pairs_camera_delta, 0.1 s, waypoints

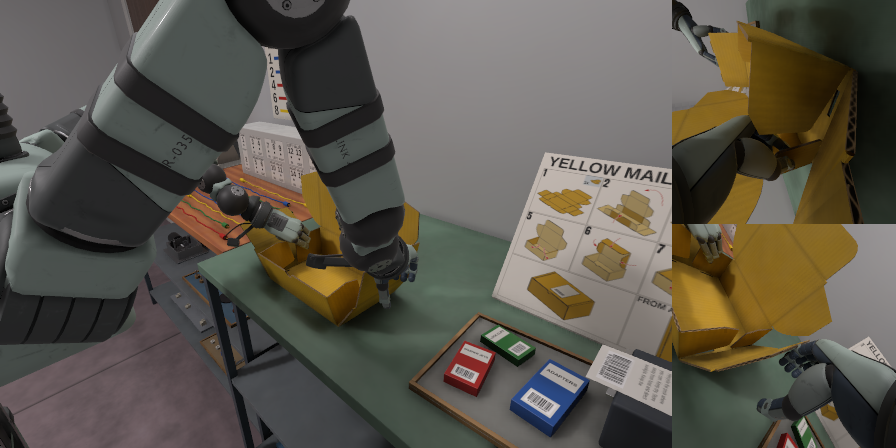R 93 106 618, 14 81 57, 42 -57 71, 51, tips 12 7 104, 17 72 105, 4 71 105, -10 71 102. L -75 52 914, 51 44 74, -76 -19 62, 0, tips 6 -34 103, 15 -41 104, 5 -38 53, -8 -36 47. Base. Camera 1317, -6 -91 -41

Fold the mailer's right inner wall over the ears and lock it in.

R: position x=-46 y=-7 z=+17 rotation rx=+2.9 ry=+5.9 rz=+1.2 grip=-1 thumb thumb_x=+0 thumb_y=+0 thumb_z=+0 index index_x=+1 index_y=-1 index_z=+0 middle middle_x=+0 middle_y=+0 middle_z=+0 ring ring_x=+0 ring_y=+0 ring_z=+0 | L: position x=+0 y=+1 z=+1 rotation rx=+0.8 ry=+0.3 rz=-0.5 grip=+1 thumb thumb_x=+14 thumb_y=-40 thumb_z=-28 index index_x=+8 index_y=+34 index_z=-29 middle middle_x=+0 middle_y=+0 middle_z=+0 ring ring_x=+0 ring_y=+1 ring_z=+1 | base forward=+0 left=+0 turn_left=-0.1
